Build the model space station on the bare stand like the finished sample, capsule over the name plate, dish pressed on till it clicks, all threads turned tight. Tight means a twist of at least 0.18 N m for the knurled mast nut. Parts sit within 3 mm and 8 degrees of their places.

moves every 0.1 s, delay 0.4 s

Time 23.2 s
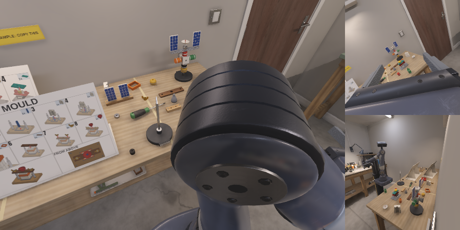C545 R583570315494507600597525504110e516524273 E483545

hold
E509499
E533498
E566496
E599495
E623493
E633492
E627493
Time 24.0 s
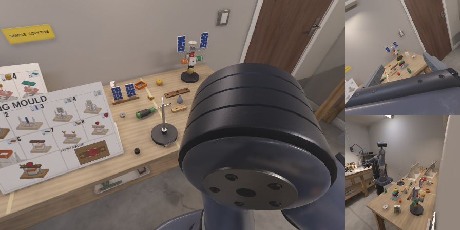C544 R596570300510507599596525488110e523524270 E492544

E606494
E573496
hold
hold
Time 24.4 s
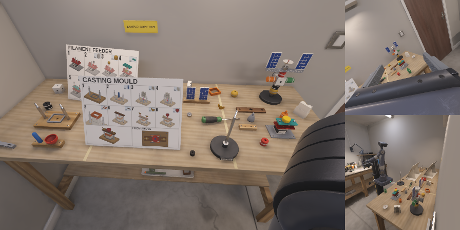C543 R619571240561507579576525439110e541525253 E524543

hold
hold
hold
hold
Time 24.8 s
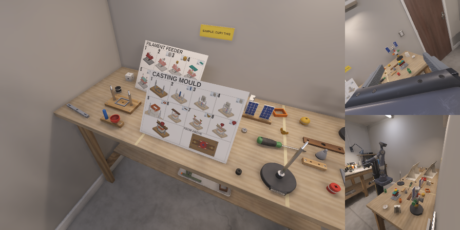C542 R620571218575507566563525426110e545525245 E535542

hold
E492501
E469504
E436508
E405512
E386514
E385514
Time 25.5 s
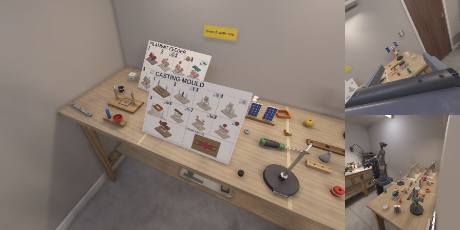C542 R620571220574507567564525427110e545525245 E534542

E402512
E436508
hold
hold
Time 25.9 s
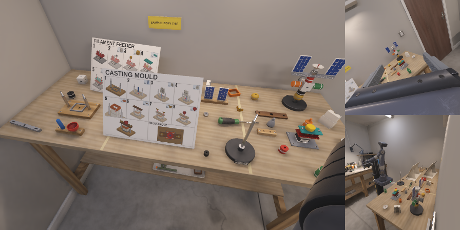C545 R612570273537507593590525463110e533524263 E508545

hold
hold
hold
hold
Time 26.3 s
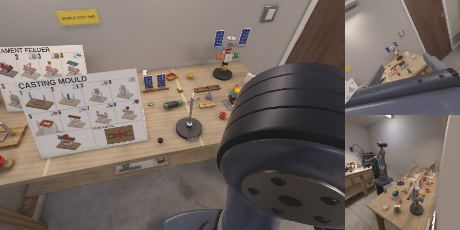C547 R600569296516507599595525483110e525523269 E495547

hold
B502494505
B508481514
B514466524
B518456531
B520452535
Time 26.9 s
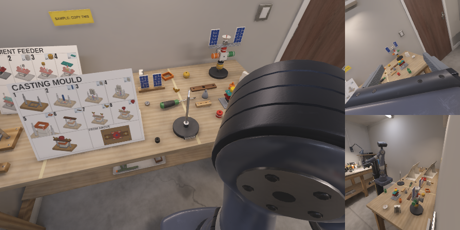C547 R600569296515507599596524484110e525523270 E495547

R500500501 B520454534
B517460530
B512472521
B505487510
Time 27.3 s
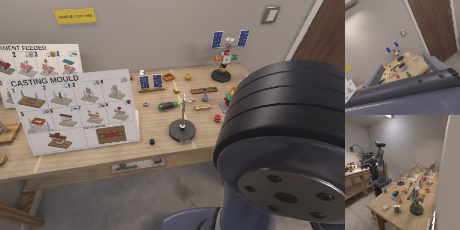C547 R599569296515507599596525484110e525523269 E495547

hold
hold
hold
hold
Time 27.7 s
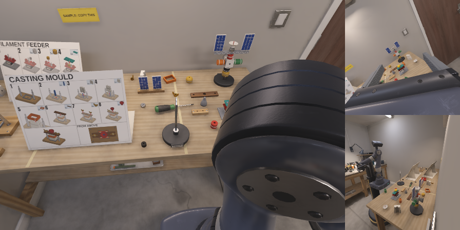C547 R599569296515507599595525484110e524523269 E495547

hold
hold
R505507511496496504497
R510514523491492507491
